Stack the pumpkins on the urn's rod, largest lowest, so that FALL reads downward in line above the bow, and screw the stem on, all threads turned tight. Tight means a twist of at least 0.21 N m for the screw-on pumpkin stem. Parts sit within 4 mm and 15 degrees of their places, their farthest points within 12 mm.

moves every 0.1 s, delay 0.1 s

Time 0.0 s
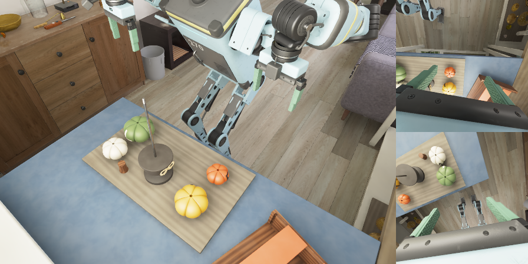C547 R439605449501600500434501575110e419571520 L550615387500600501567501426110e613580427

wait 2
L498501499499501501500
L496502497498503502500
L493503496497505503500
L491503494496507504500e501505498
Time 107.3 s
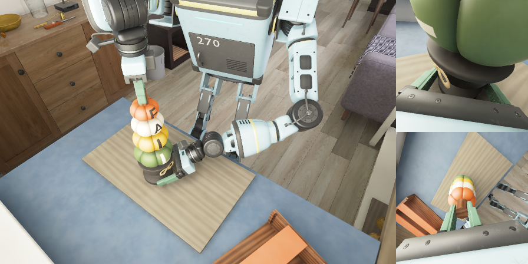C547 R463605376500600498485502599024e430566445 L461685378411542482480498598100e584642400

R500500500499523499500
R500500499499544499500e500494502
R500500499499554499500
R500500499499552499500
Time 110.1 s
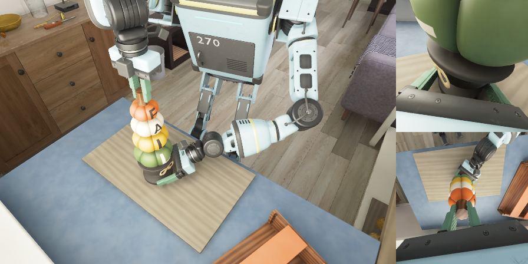C547 R463605376500600498585499447023e431560447 L461685378411542483480498598100e584641399

hold
R500501499500516499500
R500501499500529499500e503494501
R500501499499524499500
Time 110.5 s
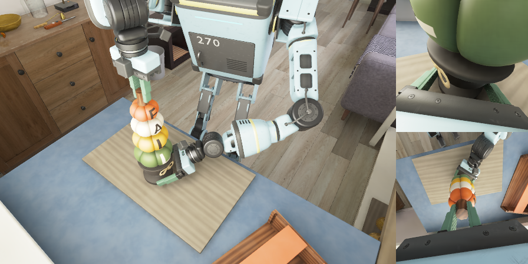C547 R463605376500600498573499432023e431559447 L461685378411542484481498598100e584641399

L499500500500498500500
hold
hold
R500501499500503499532
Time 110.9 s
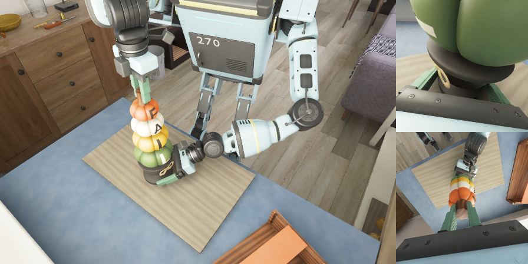C547 R463605377500600498568499427023e432558447 L461685378411542484481498598100e584641399

hold
hold
R500499500499501500500 L500500500
hold
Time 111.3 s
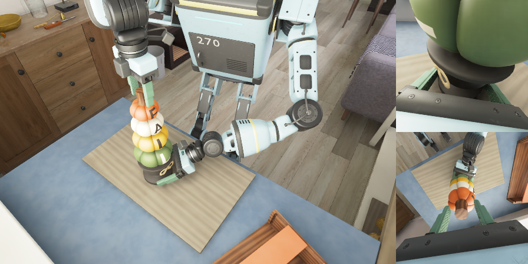C547 R463605376500600498566498425055e431558447 L461685378411542482479498598100e584642400

hold
hold
R500495500 L500500500500500500510
R500488500
R500476501
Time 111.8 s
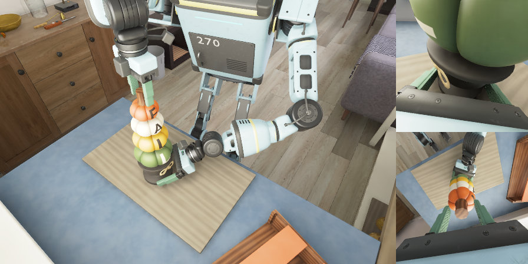C547 R463603376500600497566498425055e432557448 L461685378411542482479498598110e584642400

R498469503 L501500500
R489473514 L506499501
R479483526 L512498503
R475489532 L522495505e525506506
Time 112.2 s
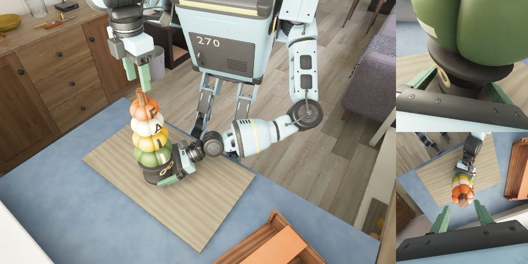C547 R462593379500600497566498425055e432553450 L462685378411542482479498598110e585642400

R477493530 L531492507e534508509
R484497522 L538489508e540503508
R490498514 L539486507
L536482507
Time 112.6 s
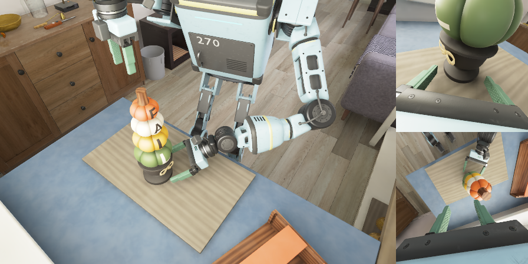C547 R452590391500600497566498425055e418551461 L477680381411542482479498598110e603644404

L531481507
R500500500 L523485505
L514490502
L506495501
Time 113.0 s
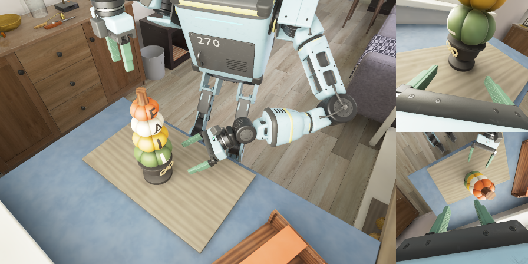C547 R451590392500600497566498425055e418551462 L489673384411542482479498598110e614640405

hold
hold
hold
hold
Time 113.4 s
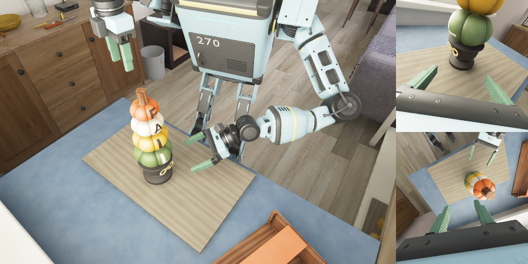C547 R451590392500600497566498425055e418551462 L490673384411542482479498598110e615640405

hold
hold
hold
hold
